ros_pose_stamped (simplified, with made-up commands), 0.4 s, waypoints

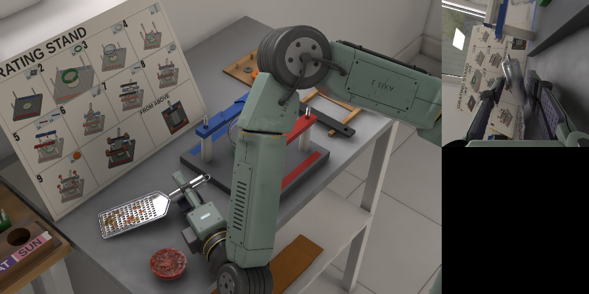R 494 432 51, 99 -9 -7, -8 -21 -97, 40. Base. Camera -204 772 882, 63 -38 -68, -51 -86 0
pose: {position: {x: 0.4937, y: 0.4322, z: 0.0515}, orientation: {x: -0.549, y: 0.482, z: -0.550, w: 0.405}}
gripper: {position: 0.0403}
base: {forward: 0.0000, left: 0.0000, turn_left: 0.000}

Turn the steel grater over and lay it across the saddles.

pose: {position: {x: 0.4939, y: 0.4343, z: 0.0461}, orientation: {x: -0.614, y: 0.588, z: -0.466, w: 0.243}}
base: {forward: -0.0002, left: 0.0002, turn_left: 0.000}
